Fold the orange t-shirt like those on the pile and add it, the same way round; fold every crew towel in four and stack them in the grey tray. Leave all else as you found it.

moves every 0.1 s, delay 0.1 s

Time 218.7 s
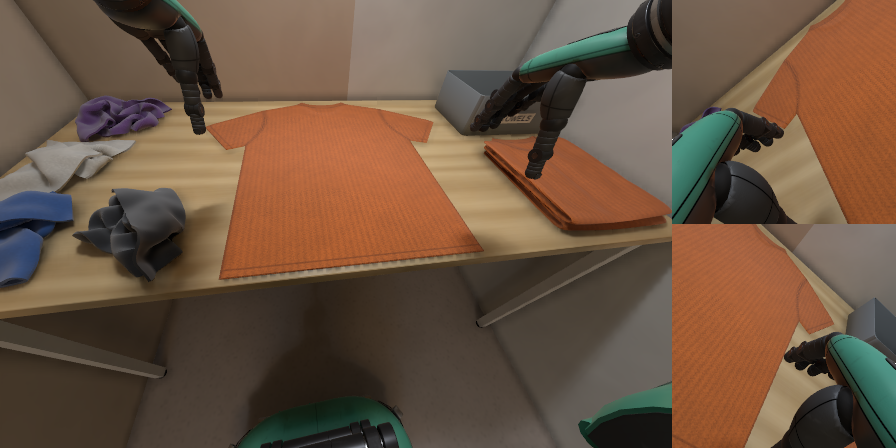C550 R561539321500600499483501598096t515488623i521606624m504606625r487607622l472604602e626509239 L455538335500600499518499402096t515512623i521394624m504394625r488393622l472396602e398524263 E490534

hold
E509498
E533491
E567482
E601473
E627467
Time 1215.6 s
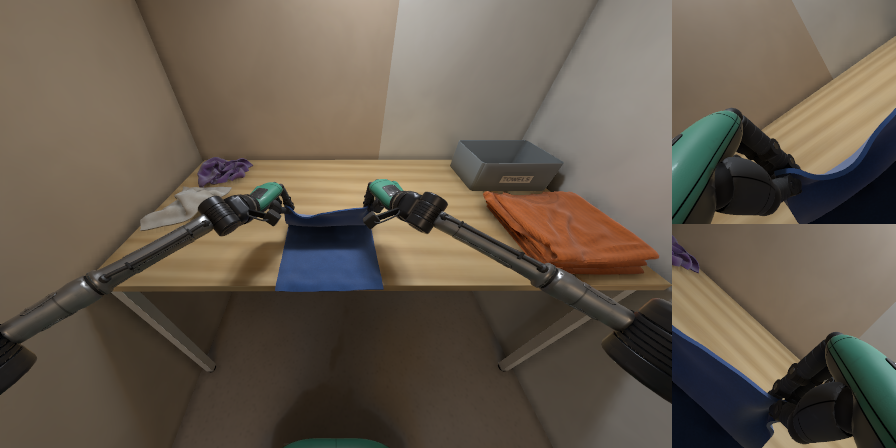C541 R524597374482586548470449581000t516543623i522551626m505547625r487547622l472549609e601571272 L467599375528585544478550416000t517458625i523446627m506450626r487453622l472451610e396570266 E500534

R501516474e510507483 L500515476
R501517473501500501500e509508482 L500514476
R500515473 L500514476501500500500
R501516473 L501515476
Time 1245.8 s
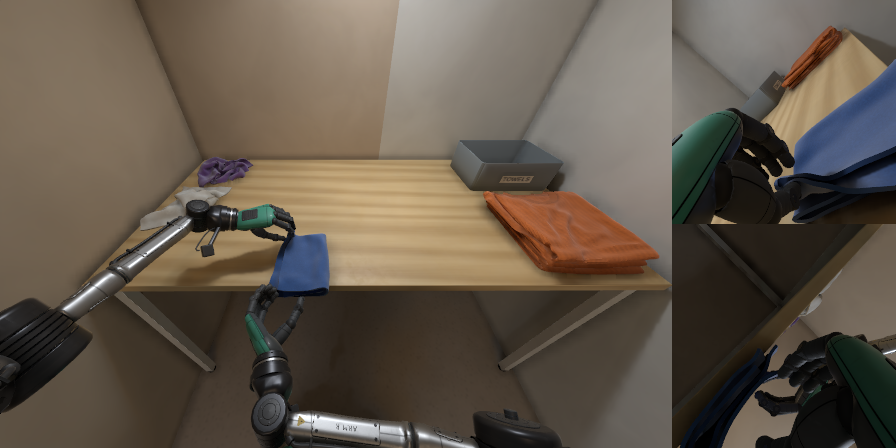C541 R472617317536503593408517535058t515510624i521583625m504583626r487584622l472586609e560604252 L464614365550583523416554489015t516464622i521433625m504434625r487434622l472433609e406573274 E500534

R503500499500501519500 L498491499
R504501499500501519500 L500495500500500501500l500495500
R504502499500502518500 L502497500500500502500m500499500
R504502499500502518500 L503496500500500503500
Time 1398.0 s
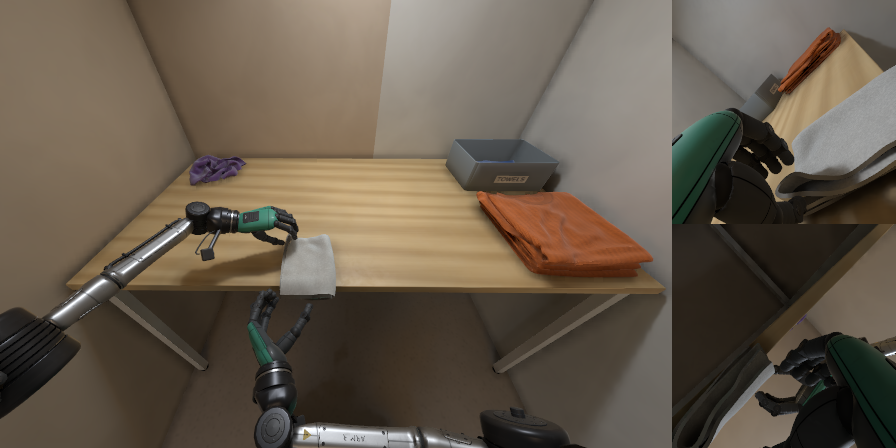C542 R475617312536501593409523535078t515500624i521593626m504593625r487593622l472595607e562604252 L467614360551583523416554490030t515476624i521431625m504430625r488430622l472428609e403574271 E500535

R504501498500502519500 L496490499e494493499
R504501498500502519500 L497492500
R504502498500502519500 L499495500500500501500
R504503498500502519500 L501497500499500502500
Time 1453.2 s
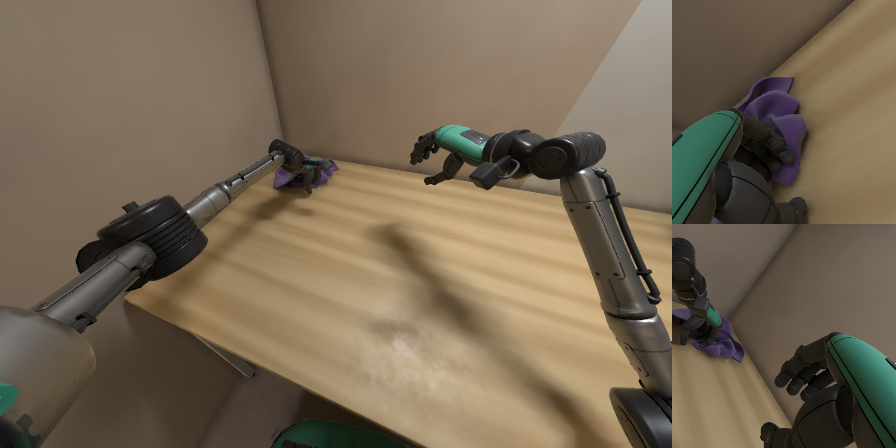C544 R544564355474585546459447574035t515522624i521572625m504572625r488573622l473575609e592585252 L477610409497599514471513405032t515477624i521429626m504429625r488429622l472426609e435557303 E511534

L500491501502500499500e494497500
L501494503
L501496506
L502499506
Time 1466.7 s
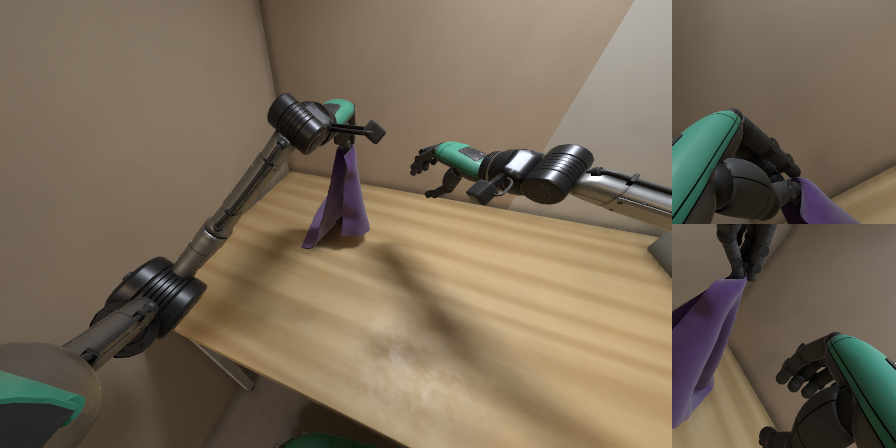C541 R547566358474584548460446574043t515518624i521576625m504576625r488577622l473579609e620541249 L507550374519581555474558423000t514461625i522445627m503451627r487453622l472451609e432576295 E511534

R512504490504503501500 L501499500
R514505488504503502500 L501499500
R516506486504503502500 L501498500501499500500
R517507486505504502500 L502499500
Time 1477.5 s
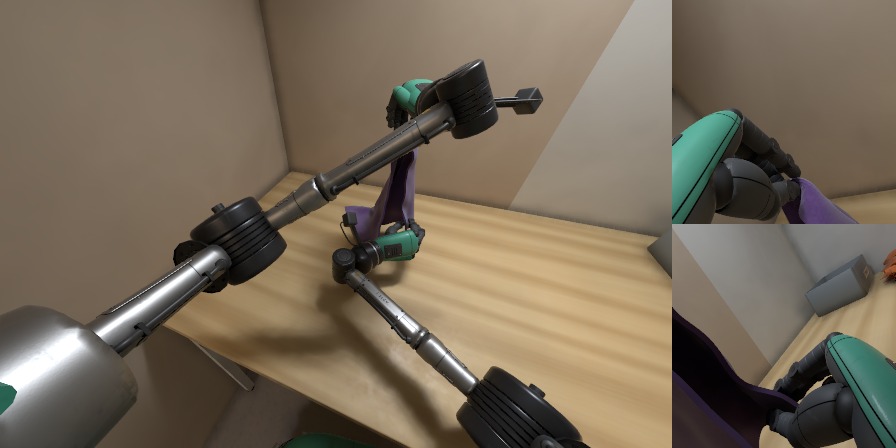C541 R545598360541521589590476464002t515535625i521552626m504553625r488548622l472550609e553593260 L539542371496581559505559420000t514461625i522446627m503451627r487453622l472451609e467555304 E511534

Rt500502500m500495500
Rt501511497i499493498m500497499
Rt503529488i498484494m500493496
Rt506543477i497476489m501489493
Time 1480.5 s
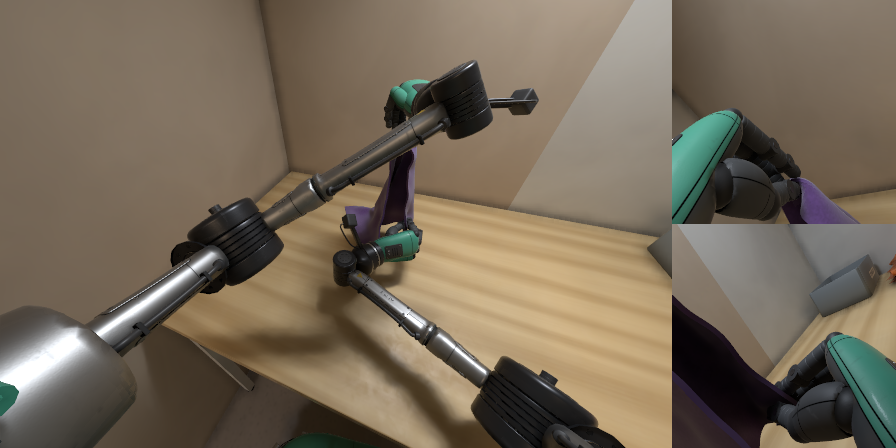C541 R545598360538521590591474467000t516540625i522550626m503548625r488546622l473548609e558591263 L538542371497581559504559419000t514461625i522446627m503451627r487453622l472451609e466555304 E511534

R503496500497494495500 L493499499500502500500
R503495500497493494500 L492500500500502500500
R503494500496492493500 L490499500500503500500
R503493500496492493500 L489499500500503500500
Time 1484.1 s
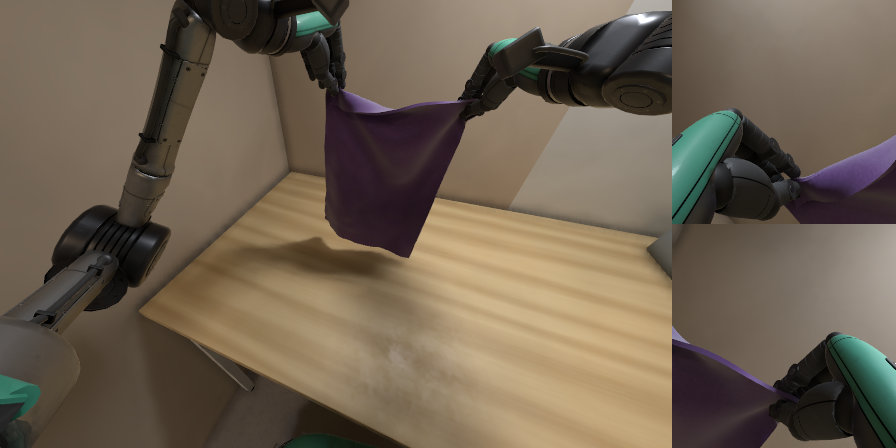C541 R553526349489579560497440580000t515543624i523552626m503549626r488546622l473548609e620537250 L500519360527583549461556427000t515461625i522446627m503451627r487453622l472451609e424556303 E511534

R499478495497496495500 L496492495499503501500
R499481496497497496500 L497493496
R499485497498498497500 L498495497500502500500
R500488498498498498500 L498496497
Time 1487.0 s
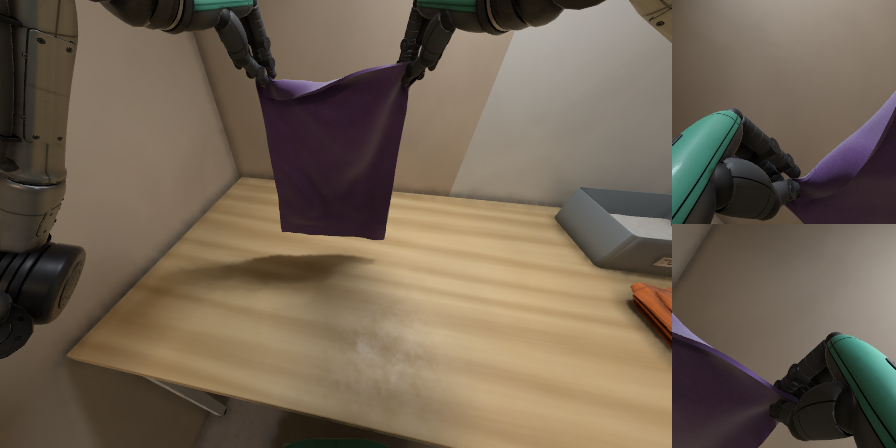C541 R528515354481584551471445578000t515543624i523552626m503549626r488546622l473548609e610530275 L473515354519583552472555422000t515461625i522446627m503451627r487453622l472451609e410554286 E500534

hold
Ri495472485
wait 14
B495499498
B485495495
B472491491
B461488487
B451486483
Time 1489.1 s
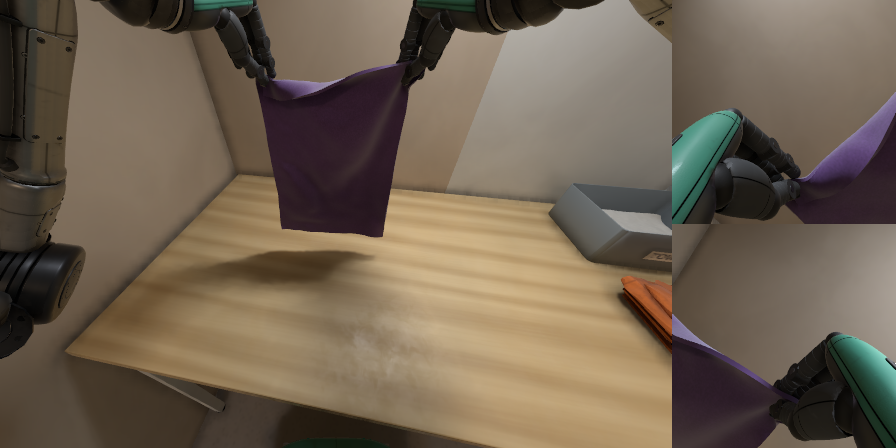C542 R528516354481584551471446579000t515543624i523552626m503549626r488546622l473548609e611530274 L473515354519584551472555421000t515461625i522446627m503451627r487453622l472451609e410554284 E500534

B443483480
B437482479
B435481478
L500499498 B435481477
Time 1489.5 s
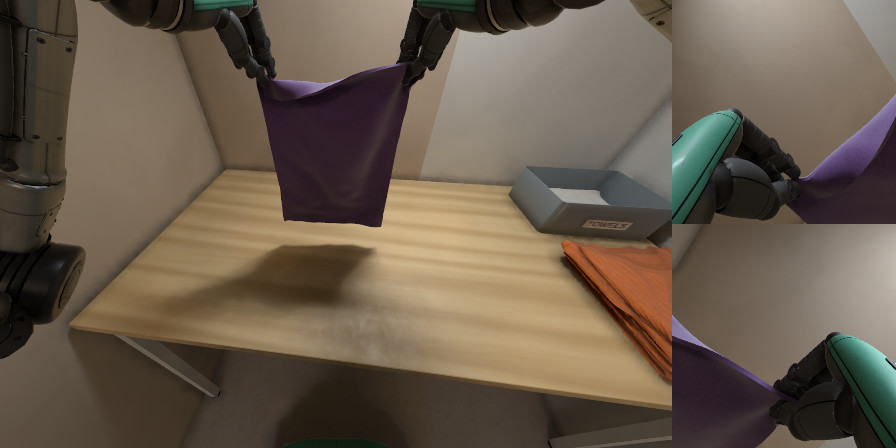C542 R528515354481584551471445579000t515543624i523552626m503549626r488546622l473548609e610530275 L473515354519583552472555421000t515461625i522446627m503451627r487453622l472451609e410554286 E500534

B437481478
B441483480
B449485483
B458487486
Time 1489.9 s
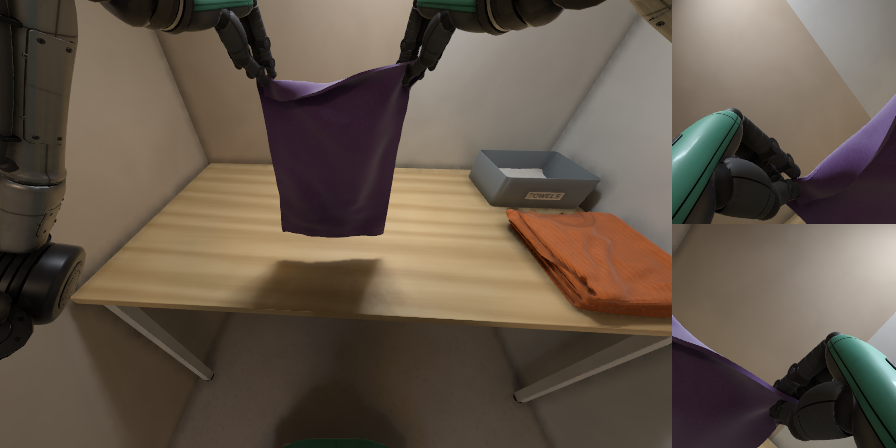C541 R528515354481584551471445578000t515544624i523552626m503549626r488546622l473548609e610530276 L473514354519583552472555422000t515461625i522445627m503451627r487453622l472451609e409554287 E500534

B470490489
B482494493
R499501504
hold
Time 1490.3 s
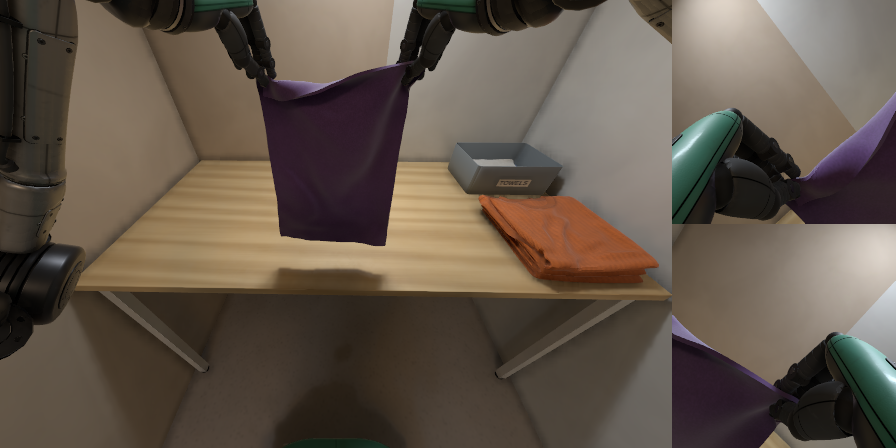C541 R528515354481583552471445578000t515544624i523552626m503549626r488546622l473548609e610531276 L473514354519583552472555422000t515461625i522445627m503451627r487453622l472451609e409554287 E500534

hold
hold
hold
hold
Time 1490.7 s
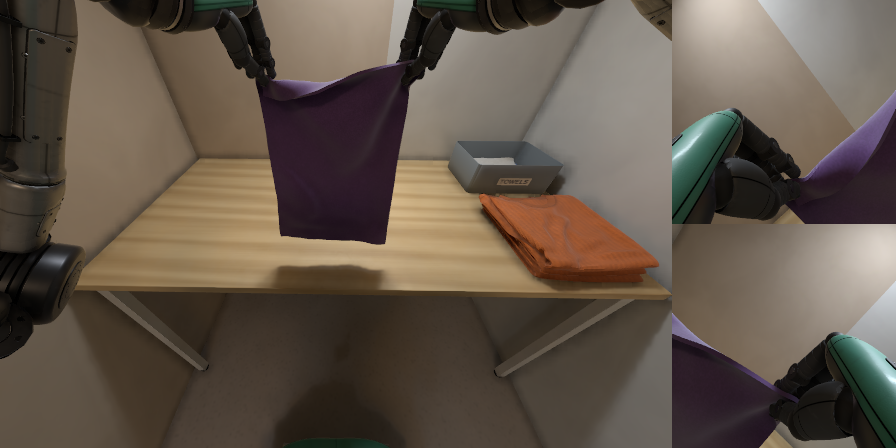C542 R528515354481584551471446579000t515544624i523552626m503549626r488546622l473548609e610530275 L473515354519584552472555421000t515461625i522445627m503451627r487453622l472451609e410554285 E500534

hold
hold
hold
hold
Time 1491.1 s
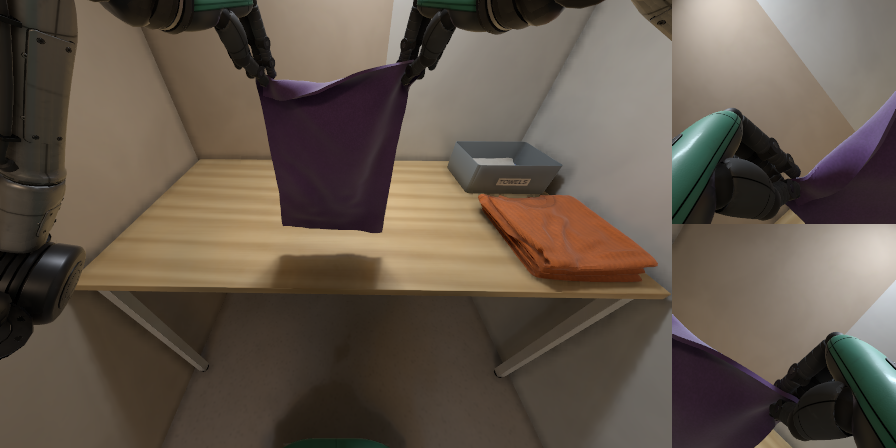C541 R528515354481584551471445578000t515544624i523552626m503549626r488546622l473548609e610530275 L473515354519583552472555422000t515461625i522445627m503451627r487453622l472451609e410554286 E500534

hold
hold
hold
hold
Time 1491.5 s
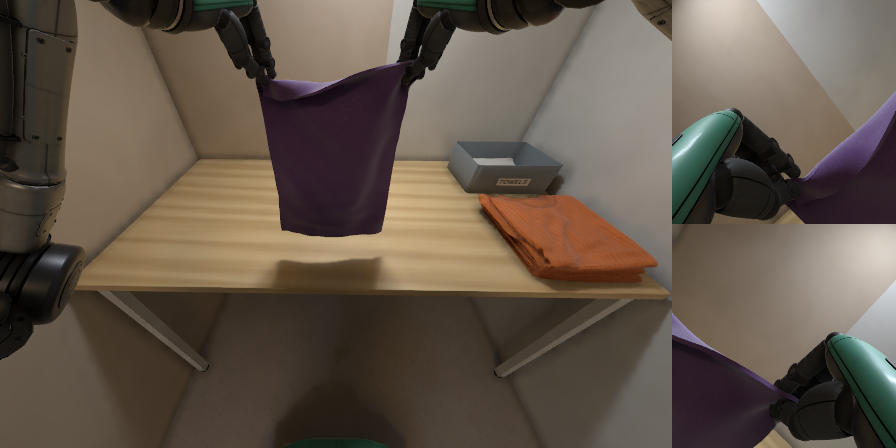C541 R528515354481584551471445578000t515544624i523552626m503549626r488546622l473548609e610530276 L473515354519583552472555422000t515461625i522445627m503451627r487453622l472451609e409554286 E500534

hold
hold
hold
hold
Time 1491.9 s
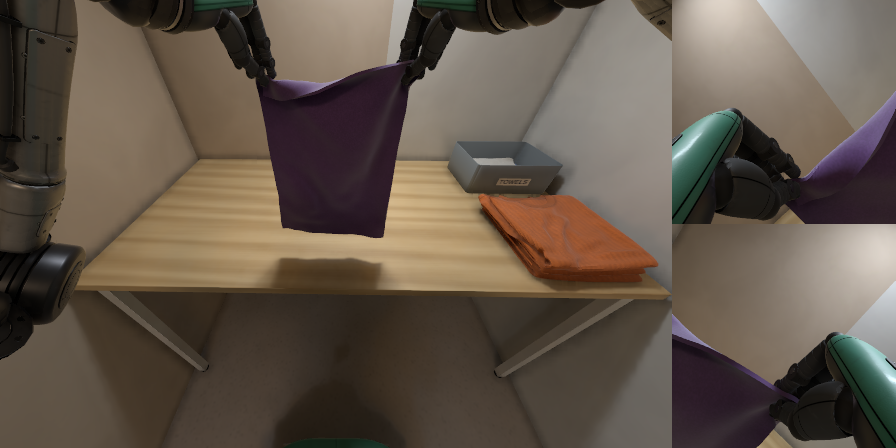C541 R528515354481584551471445578000t515544624i523552626m503549626r488546622l473548609e610530275 L473515354519583552472555422000t515461625i522445627m503451627r487453622l472451609e410554286 E500534

hold
hold
hold
hold
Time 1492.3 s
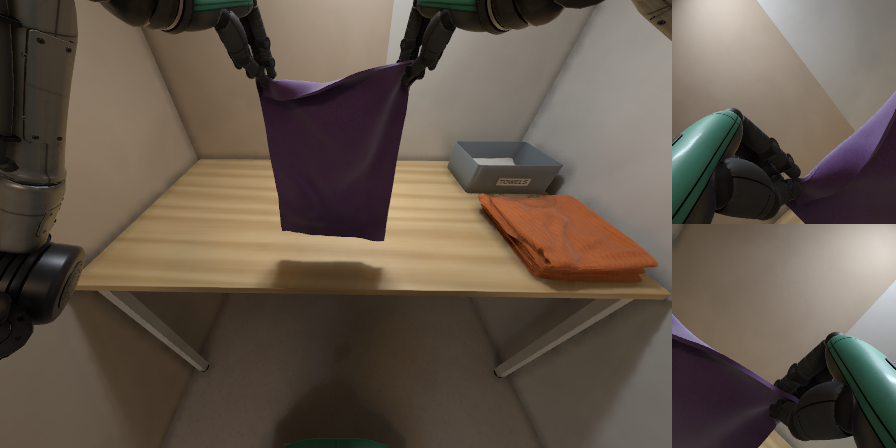C541 R528515354481584551471445578000t515544624i523552626m503549626r488546622l473548609e610530275 L473515354519583552472555422000t515461625i522445627m503451627r487453622l472451609e410554286 E500534

hold
hold
hold
hold
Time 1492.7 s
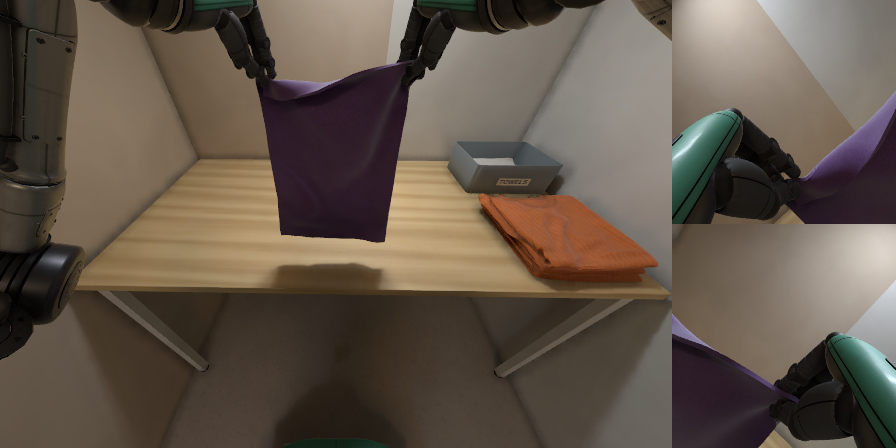C541 R528515354481584551471445578000t515544624i523552626m503549626r488546622l473548609e610530275 L473515354519583552472555422000t515461625i522445627m503451627r487453622l472451609e410554286 E500534

hold
hold
hold
hold
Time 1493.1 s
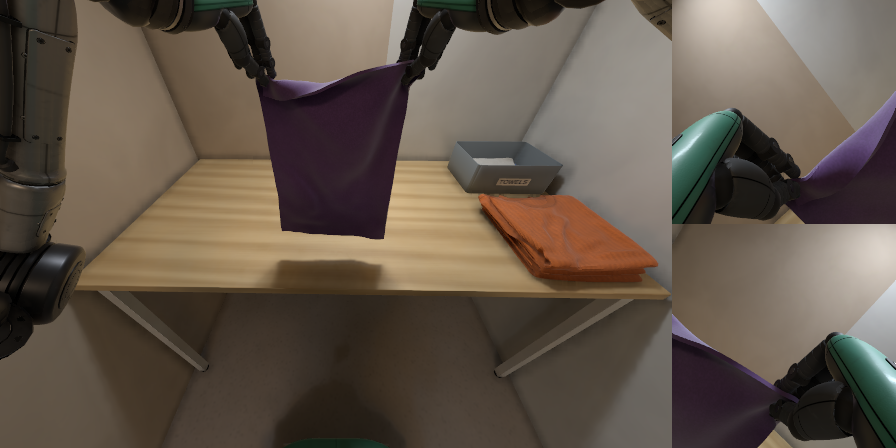C541 R528515354481584551471445578000t515544624i523552626m503549626r488546622l473548609e610530275 L473515354519583552472555422000t515461625i522445627m503451627r487453622l472451609e410554286 E500534

hold
hold
hold
hold
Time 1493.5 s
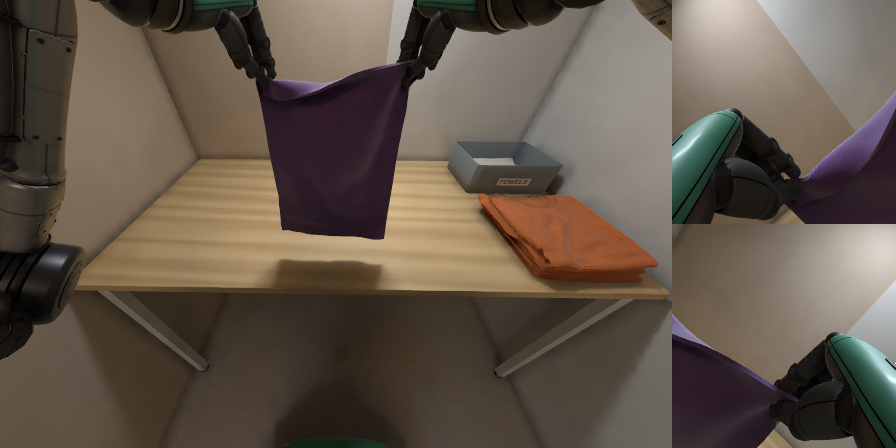C541 R528515354481584551471445578000t515544624i523552626m503549626r488546622l473548609e610530275 L473515354519583552472555422000t515461625i522445627m503451627r487453622l472451609e410554286 E500534

hold
hold
hold
hold
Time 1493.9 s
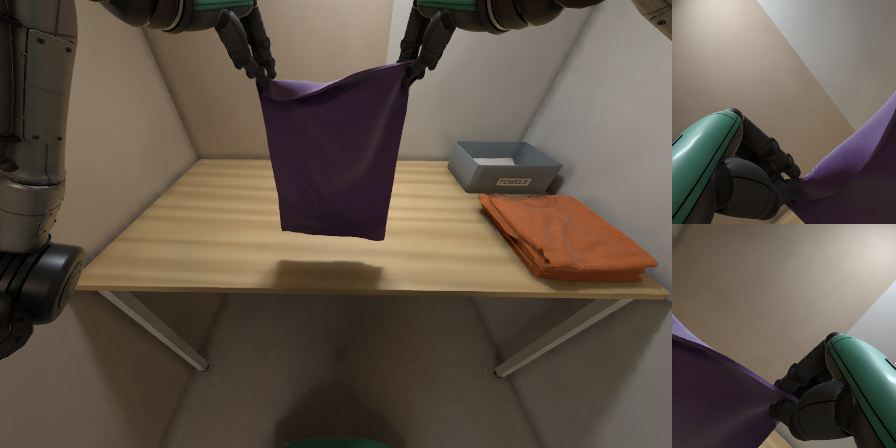C541 R528515354481584551471445578000t515544624i523552626m503549626r488546622l473548609e610530275 L473515354519583552472555422000t515461625i522445627m503451627r487453622l472451609e410554286 E500534

hold
hold
hold
hold
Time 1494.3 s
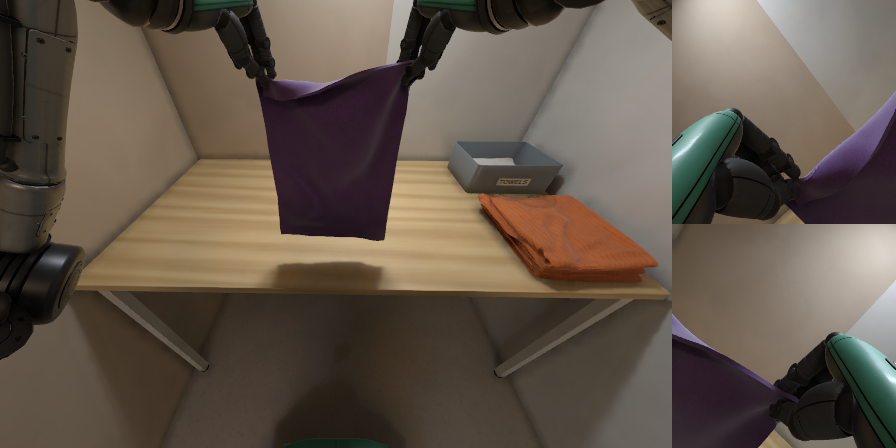C541 R528515354481584551471445578000t515544624i523552626m503549626r488546622l473548609e610530275 L473515354519583552472555422000t515461625i522445627m503451627r487453622l472451609e410554286 E500534

hold
hold
hold
hold
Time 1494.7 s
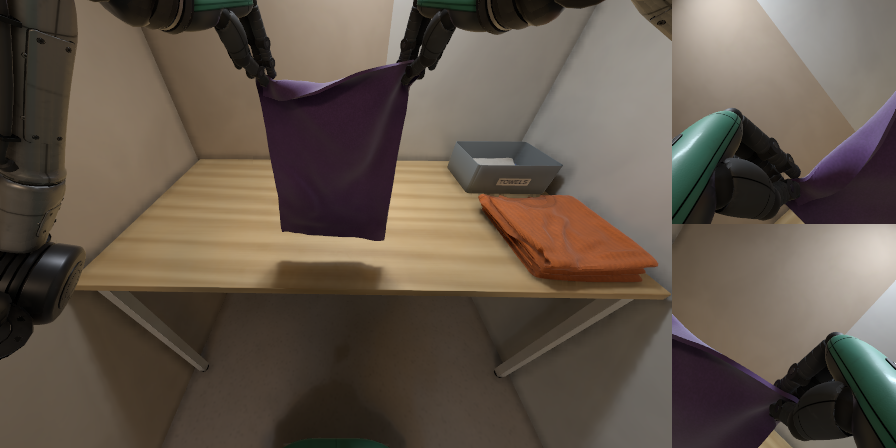C541 R528515354481584551471445578000t515544624i523552626m503549626r488546622l473548609e610530275 L473515354519583552472555422000t515461625i522445627m503451627r487453622l472451609e410554286 E500534

hold
hold
hold
hold
hold
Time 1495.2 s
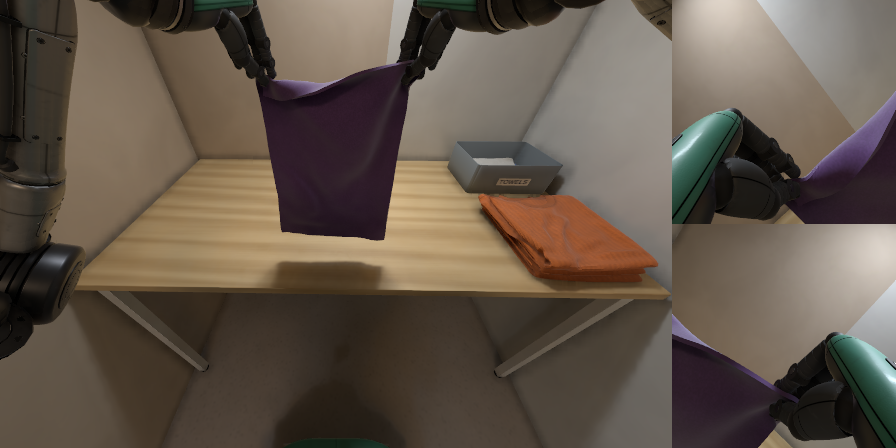C541 R528515354481584551471445578000t515544624i523552626m503549626r488546622l473548609e610530275 L473515354519583552472555422000t515461625i522445627m503451627r487453622l472451609e410554286 E500534

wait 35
R500500499 L500500499
R500500498 L500500498
R501500497 L500500497
R501500496499500500500 L500500496499500500500
R501500495 L500501495
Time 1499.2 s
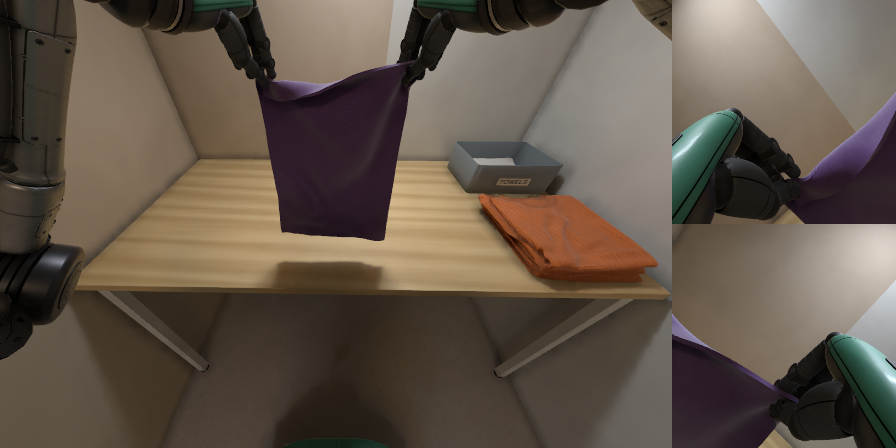C541 R528515354481584551471445578000t515544624i523552626m503549626r488546622l473548609e610530275 L473515354519583552472555422000t515461625i522445627m503451627r487453622l472451609e409554286 E500534

R501499494 L500501494499500501500
R501500493499501499500 L500501494
R501500492 L501501493499501501500
R501501492498500499500 L501502492498501500500
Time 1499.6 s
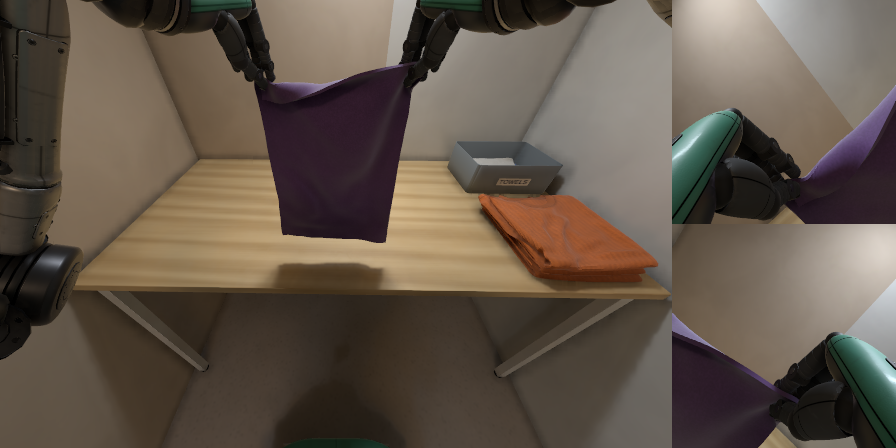C541 R528515351481584550471446579000t515544624i523552626m503549626r488546622l473548609e611530274 L473515351518584551471554421000t515461625i522445627m503451627r487453622l472451609e409554286 E500534

R501501491 L501502491
R501501490498500500500 L500503490498500501500
R501501489498501499500 L500503490
R501502488498501499500 L500503489498500501500
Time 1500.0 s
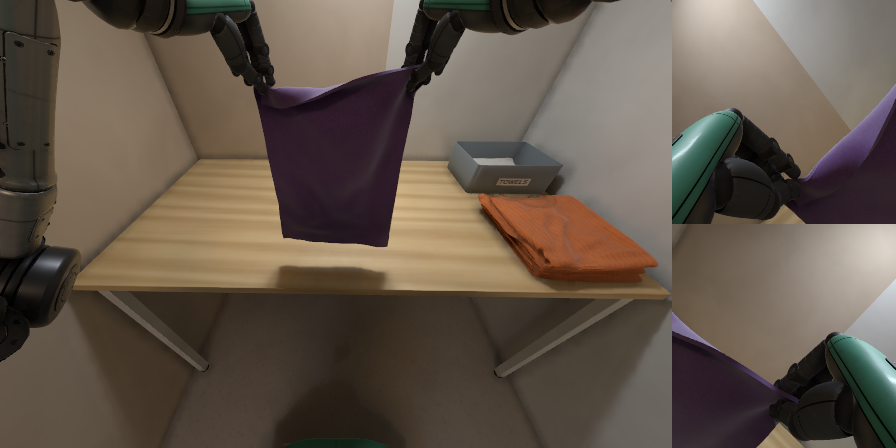C541 R529516348482586549471448580000t515544624i523552626m503549626r488546622l473548609e612530273 L473517348518585549471552420000t515461625i522445627m503451627r487453622l472451609e408554285 E500534

R501502487498500499500 L500504488497500501500
R501503487498500499500 L501504487497501501500
R501503486497501499500 L501504486498501501500
R501503485497501499500 L501505486498501501500
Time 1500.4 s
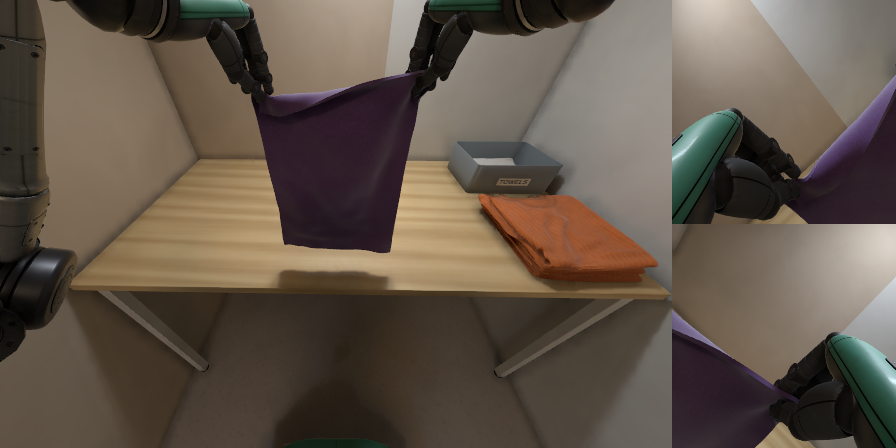C541 R530517343483587546471451582000t515544624i523552626m503549626r488546622l473548609e613530272 L474518343517587546470549418000t515461625i522445627m503451627r487453622l472451609e408555284 E500534

R501503484497500499500 L500506485497500501500
R500504483497500499500 L500506484496500501500
R500505482496500499500 L500507483496500502500
R500506481496500499500 L500508483496500502500
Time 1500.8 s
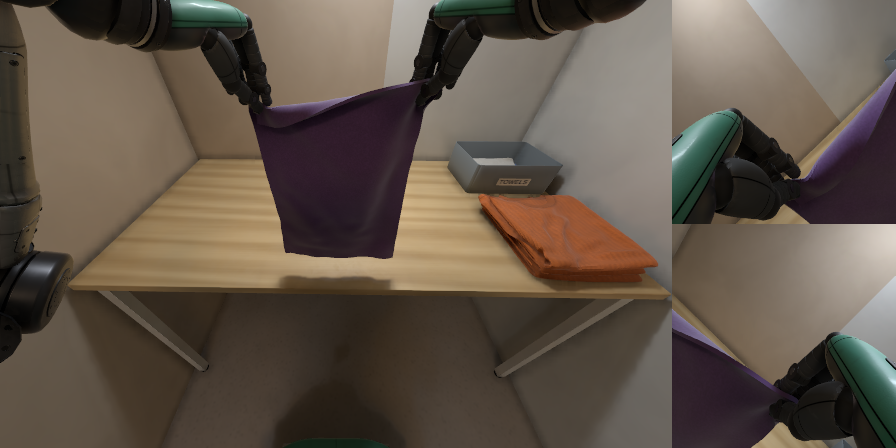C541 R530519336485589543471454584000t515544624i523552626m503549626r488546622l473548609e615529270 L474521337516589543469546417000t515461625i522445627m503451627r487453622l472451609e407555284 E500534

R500507480496500498500 L500509483496500502500
R499507480496500498500 L500509482496500501500
R498508481495500498500e503496495 L500510482496500501500e490498494
R498509482495500498500 L500510483496500502500e485493492
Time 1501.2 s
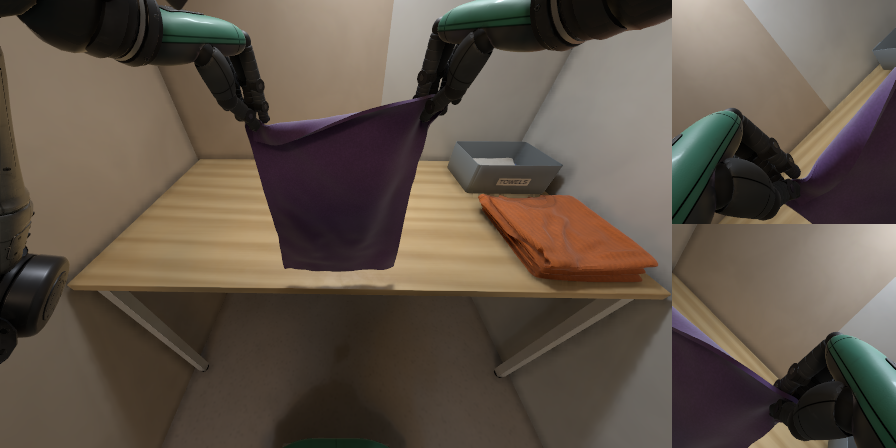C541 R530522328487591538470459586000t515544624i523552626m503549626r488546622l473548609e616529268 L474525329514591538468541415000t515461625i522445627m503451627r487453622l472451609e405556283 E500534

R499510483496500499500 L500511483496501502500e487494492
R500512483496500499500 L500512484496501501500e488496492
R500514484496500498500 L500514485496500501500e486496490
R499515486496500498500 L500514486497500502500e488497491
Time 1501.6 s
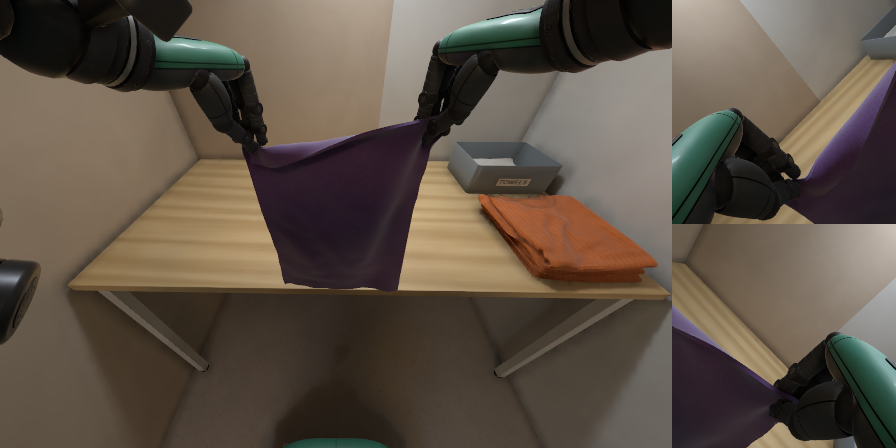C541 R530526321488594533469465588000t515544624i523552626m503549626r488546622l473548609e618528266 L474530322513593533467536413000t515461625i522445627m503451627r487453622l472451609e400554279 E500534

R499517489496500499500 L500515488497500501500
R500519492 L500518490497500501500
R500520496498500499500 L500519493497500501500
R500521499 L500520495
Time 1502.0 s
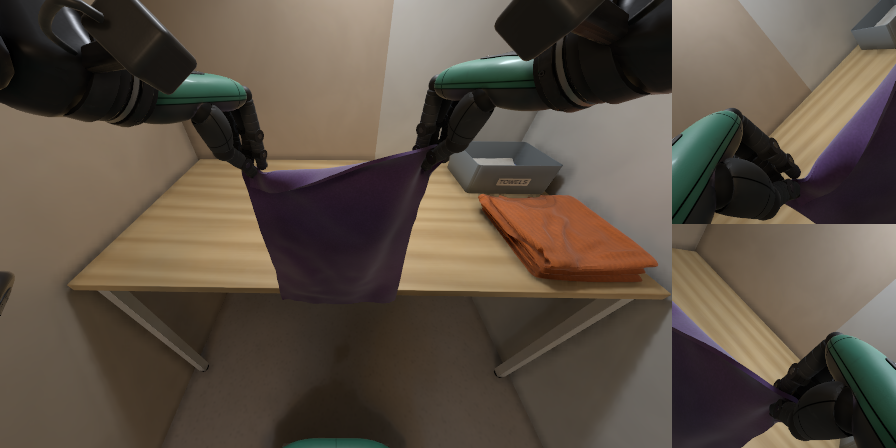C541 R530533316490595529469469590000t515544624i523552626m503549626r488546622l473548609e619530264 L473536317511595529467532411000t515461625i522446627m503451627r487453622l472451609e396555276 E500534

R500519504 L500521500498500501500
R500515508 L500520505
R500509514501500501500 L500514510500500500500
R501504519502500501500 L500507514502500499500
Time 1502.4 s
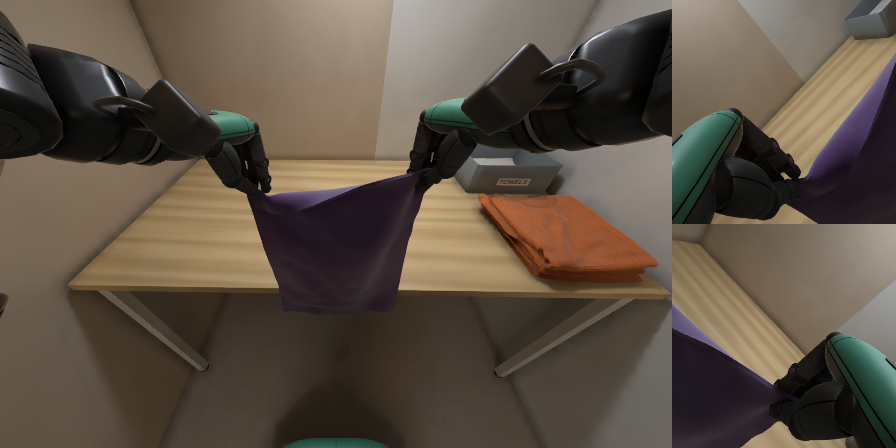C541 R529541317490596528468470590000t515544624i523552626m503549626r488546622l473548609e620533263 L474545317510596527466529410000t515461625i522446627m503451627r487453622l472451609e394559272 E500534

R501501521503500501500 L499503518503500499500
R501501522503500501500 L500501521503500499500
R500501522504500501500 L500501523503500499500
R501500522504500501500 L500501522503500499500e506508502
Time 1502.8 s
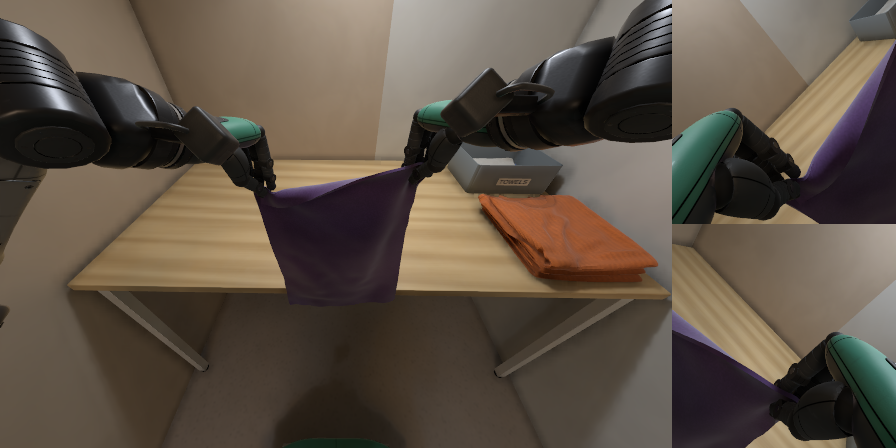C541 R530542325489594531469467589000t515544624i523552626m503549626r488546622l473548609e619535264 L473547324511595530467532411000t515461625i522446627m503451627r487453622l472451609e394561270 E500534

R501501521503500501500 L500501521503500499500e506509502
R501501521503500501500 L500500520503500499500
R501501521503500501500 L500501520503500499500
R501501520503500501500 L500502520504500499500
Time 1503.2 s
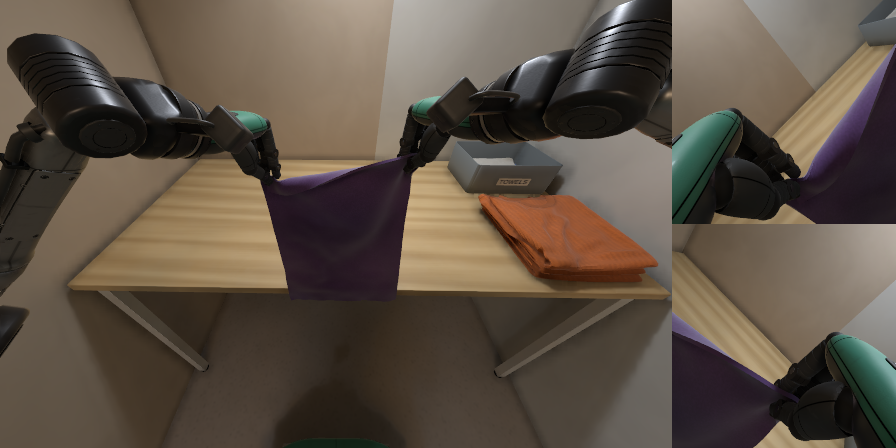C541 R530543335488593535469463588000t515544624i523552626m503549626r488546622l473548609e618536266 L474547333513593534467536413000t515461625i522445627m503451627r487453622l472451609e396563271 E500534

R500503520503500501500e497501504 L500502520503500499500
R500504520503500501500 L500502520503500499500
R501504520 L500503520503500499500
R501506520502501501500 L500506520
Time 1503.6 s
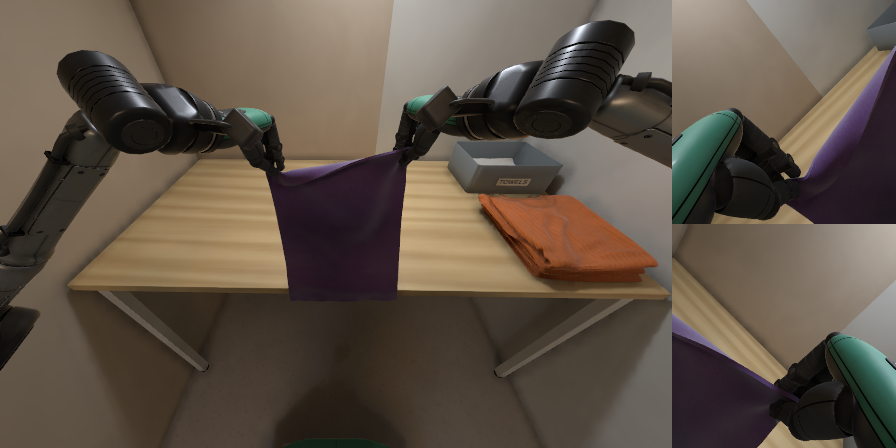C541 R530544343486591538469459586000t515544624i523552626m503549626r488546622l473548609e617537267 L474548342514592537467540414000t515461625i522445627m503451627r487453622l472451609e398565272 E500534

R500508519502501501500 L500507520502500499500
R500510518502500500500 L500508519502500499500
R501511517502500500500 L500509517502500499500
R501512516502500501500 L500510516502500499500
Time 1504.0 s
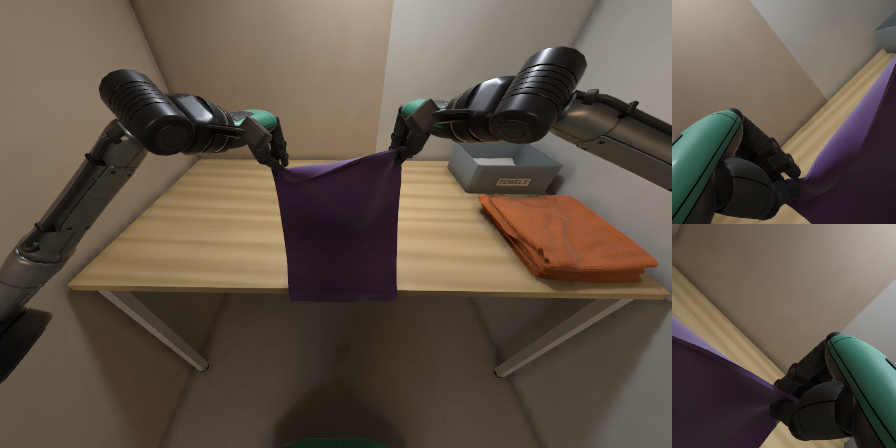C541 R530547351486590540470457585000t515544624i523552626m503549626r488546622l473548609e615540270 L474551350515591540468542415000t515461625i522445627m503451627r487453622l472451609e400566273 E500534

R500514515502500501500 L500512516502500499500
R500515514502500501500 L500514515502500500500
R500516514502500500500 L500515514502500500500
R501516514502500500500 L500516513502500499500
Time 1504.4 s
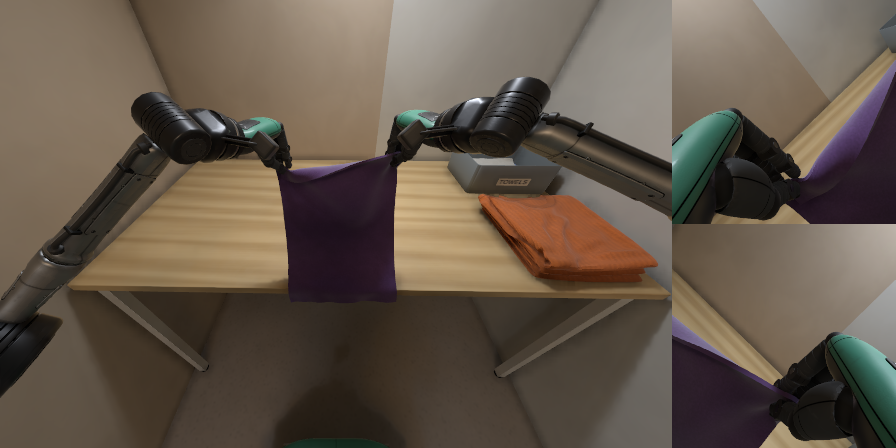C541 R530553358485589543470455584000t515544624i523552626m503549626r488546622l473548609e614543271 L474556357516589542468545416000t515461625i522445627m503451627r487453622l472451609e401569272 E500534

R501516514 L500516513
R501515514 L500516514
R500515514 L500516514501500500500
R500516514e496504504 L500516514
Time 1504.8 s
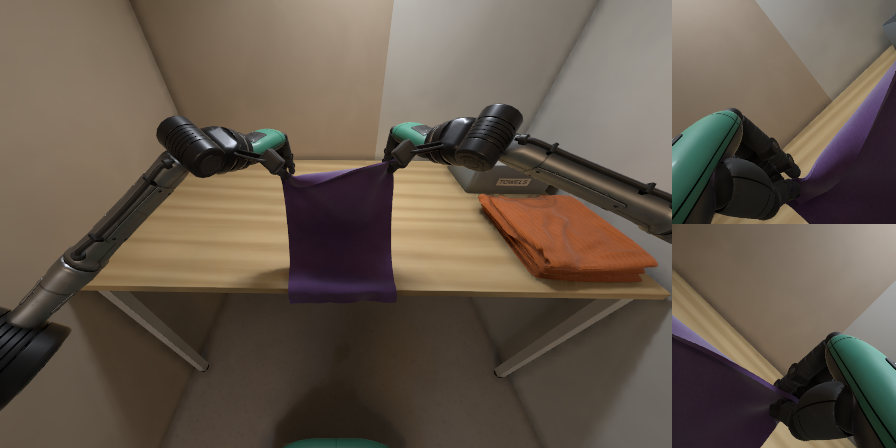C541 R530559364485589544470454583000t515544624i523552626m503549626r488546622l473548609e612546272 L474562362517589543468546417000t515461625i522445627m503451627r487453622l472451609e402571272 E500534

R500516513e496503504 L500515513
R500515513 L500515513
R501516514 L500516513
R501515514 L500516513
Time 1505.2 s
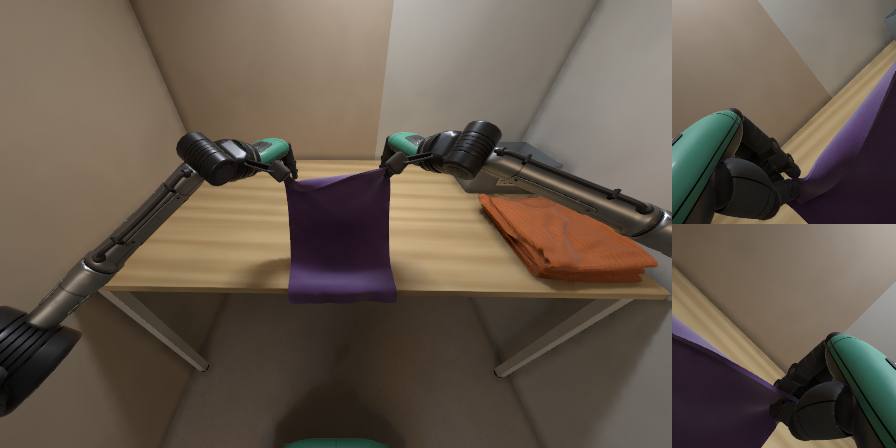C541 R530566370485589544470454583000t515544624i523552626m503549626r488546622l473548609e610548274 L474569368517588544468547417000t515461625i522445627m503451627r487453622l472451609e404573272 E500534

R500515514 L500516513
R500516513 L500515513
R500515513 L500515513
R501515513 L500514513
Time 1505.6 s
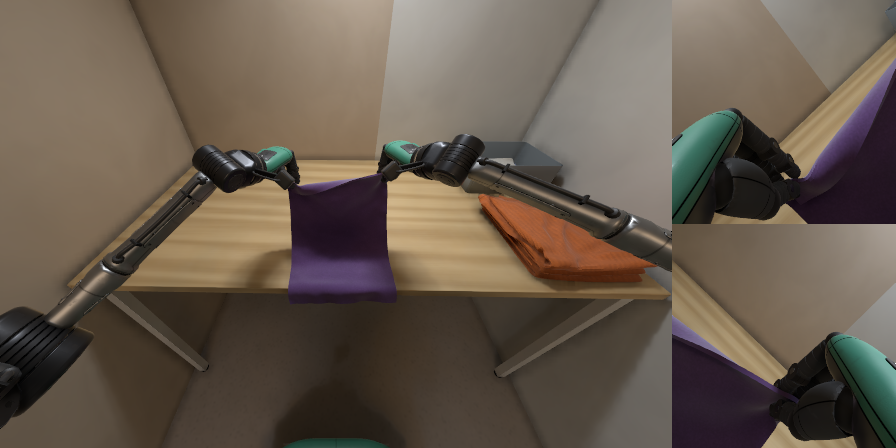C541 R530572375485589544470454584000t515544624i523552626m503549626r488546622l473548609e607550276 L474575373517588544468547417000t515461625i522445627m503451627r487453622l472451609e406575273 E500534

R501514512 L500514512
R500513511 L500512511
R500507507 L500507506
L500502502
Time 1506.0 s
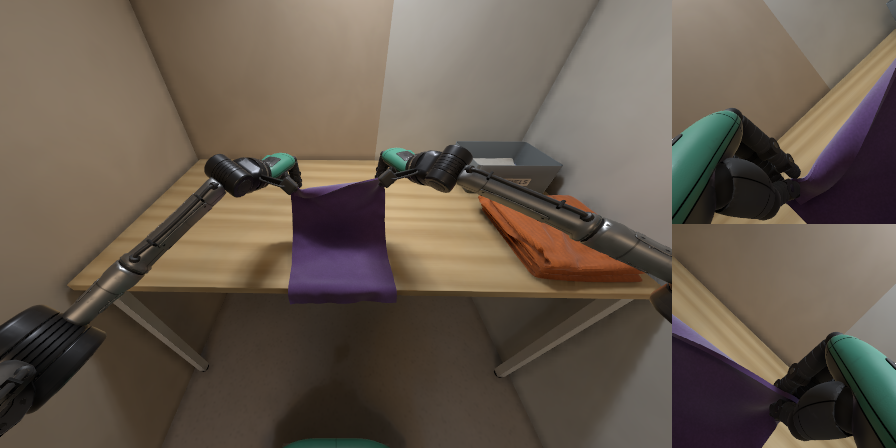C541 R530579381485589544470454583000t515544624i522552626m503549626r488546622l473548609e605553278 L474582379517588544469547417000t515461625i522445627m503451627r487453622l472451609e409576274 E500534

hold
hold
hold
hold
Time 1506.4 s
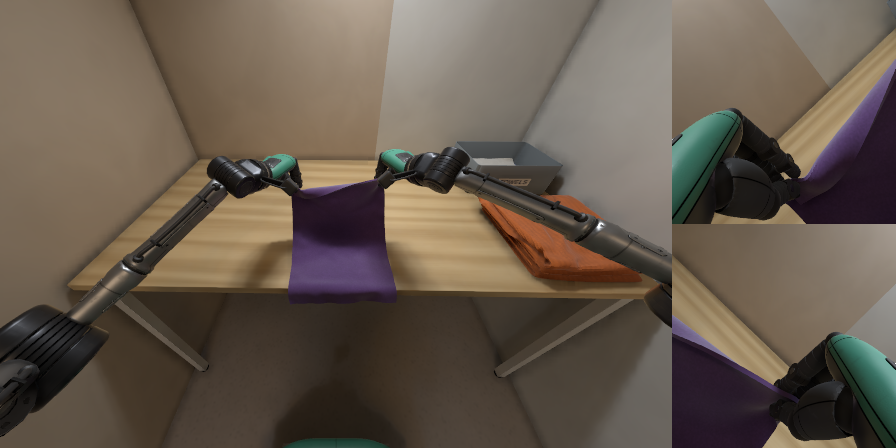C541 R530579381485588544470453583000t515544624i522552626m503549626r488546622l473548609e604553279 L474582380517588544469547418000t515461625i522445627m503451627r487453622l472451609e409576274 E500534

R500505504501500501500 L500505504
R500509508 L500509508
R500512510501500501500 L500511510501500500500
R501511510 L500510509502500500500
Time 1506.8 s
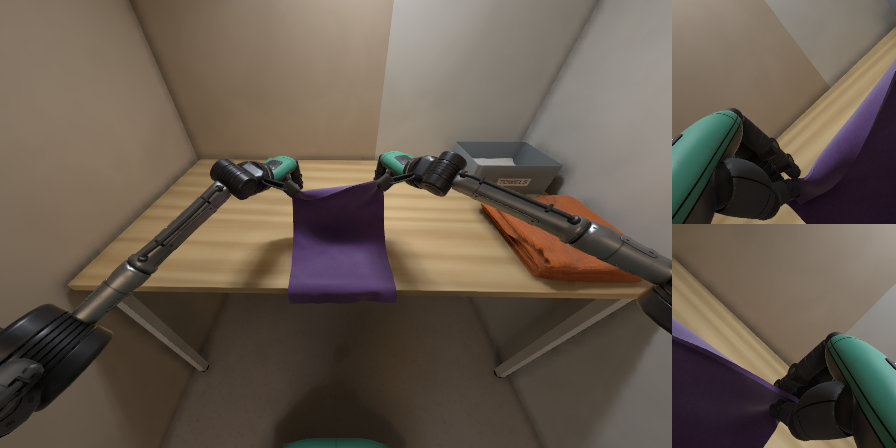C541 R530581383484588545471453583000t515544624i522552626m503549626r488546622l473548609e603554279 L474584381517588544469547417000t515461625i522445627m503451627r487453622l472451609e410577274 E500534

R500510508502500500500 L500510508
R500508507 L500509508502500499500
R501508507 L500507508
R500507508501500501500 L500507507
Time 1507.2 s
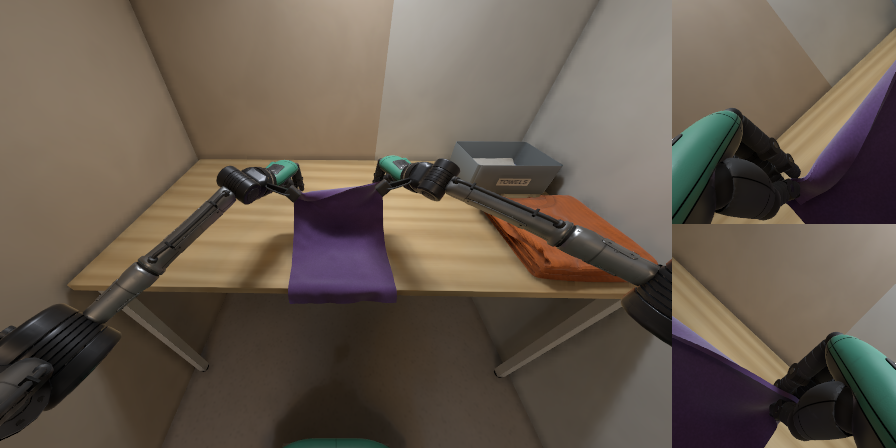C541 R530586387484587546471451582000t515544624i522552626m503549626r488546622l473548609e601556280 L474589385518587546469549419000t515461625i522445627m503451627r487453622l472451609e412578275 E500534

R500506507502500501500 L500506506501500500500
R501505506e497501502 L500506506
R500504505e497499503 L500505505502500500500
R500503505501501500500 L500503505
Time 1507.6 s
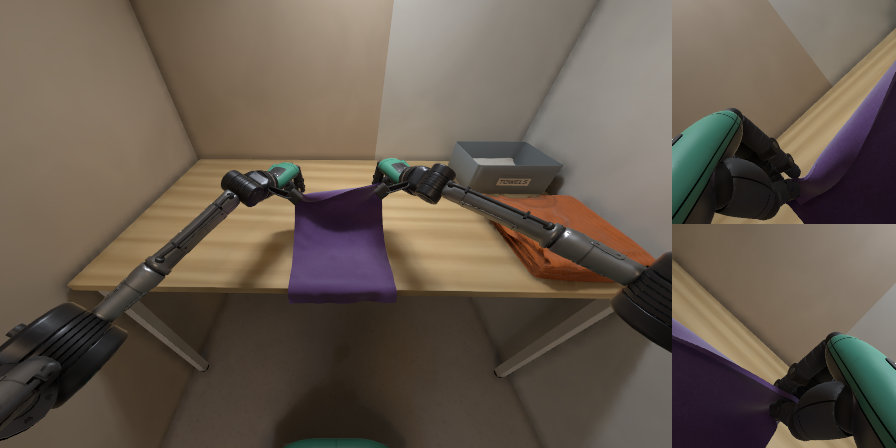C541 R530588390483586548471450581000t515544624i522552626m503549626r488546622l473548609e599558281 L474591388518587547469550419000t515461625i522445627m503451627r487453622l472451609e414578275 E500534

R500504504 L500503504
R500503504501500500500 L500502504
R500502503 L500502503500500499500
R501501502 L500502502
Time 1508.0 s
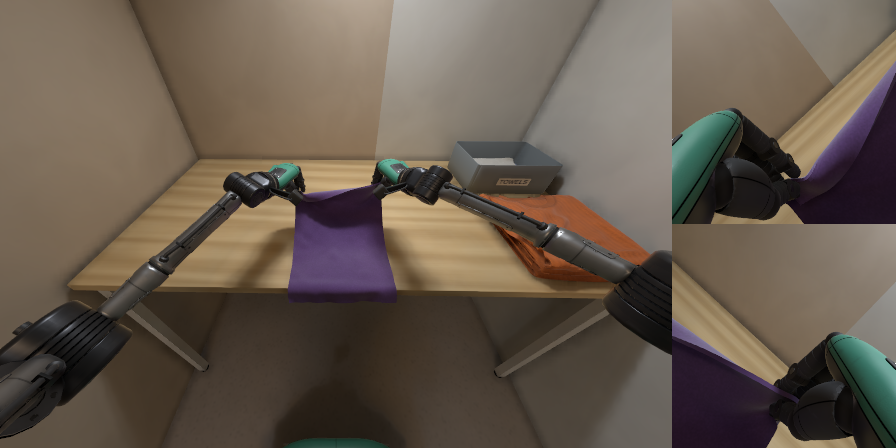C541 R530590392483586549472449581000t515544624i522552626m503549626r488546622l473548609e598558282 L474592390518586548469551420000t515461625i522445627m503451627r487453622l472451609e415578276 E500534

R500501501
hold
L500500500
hold
hold
